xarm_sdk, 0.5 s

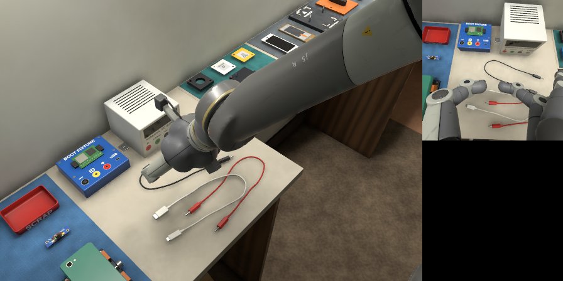R 650 55 134, 57 -3 -82, -5 -100 0, 21, tips 0 -23 158, 30 124 157, 0 21 160, -30 124 157. Camera 251 394 754, 43 -52 -74, -77 -64 0
arm.set_servo_cartesian([650.1, 55.0, 134.0, 179.9, -34.9, -2.6])
arm.set_gripper_position(118)
arm.move_thumb(0.0, -23.3, 157.8)
arm.move_index(30.3, 124.0, 157.4)
arm.move_middle(0.0, 21.0, 160.1)
arm.move_ring(-30.3, 124.0, 157.5)

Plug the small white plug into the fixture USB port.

arm.set_servo_cartesian([628.0, 67.3, 114.9, 173.6, -24.4, 19.5])
arm.set_gripper_position(106)
arm.move_thumb(0.0, -21.8, 157.9)
arm.move_index(30.3, 125.2, 156.1)
arm.move_middle(0.0, 20.1, 160.0)
arm.move_ring(-30.3, 125.2, 156.1)
